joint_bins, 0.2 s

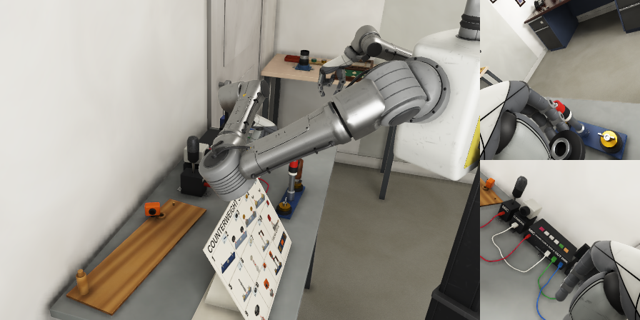R joints 32 58 -26 120 63 -72 12, 612 -278 1138, 0 -1 -100, 78 63 -1, 16, tips 15 28 134, 16 73 135, 7 46 80, -11 43 71. L joints 38 43 -39 112 85 -79 -42, 539 121 1042, 0 1 -100, 20 98 1, 43, tips 13 -18 134, 26 -78 135, 6 -78 135, -11 -47 60. Torso joints 911. Base. Camera -338 1028 1703, 65 -59 -48, -66 -75 3

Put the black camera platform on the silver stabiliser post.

128 128 128 128 128 128 128 38 128 128 128 128 128 128 128 128 128 128 128 128 142 109 114 118 129 121 119 70 128 128 128 128 128 128 128 128 128 128 128 128 128 128 128 128
